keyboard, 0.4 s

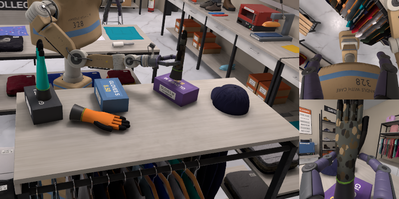R 195 558 1344, 94 -23 -26, -28 -4 -96, 52, tips 0 -37 146, 0 31 146. L -151 470 1655, 0 100 0, -44 0 -90, 126, tips 0 75 146, 0 -74 147. Camera 747, 5 50 86, 99 -10 0

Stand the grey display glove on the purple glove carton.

R> d1 f20 w3 k1 l2 x15
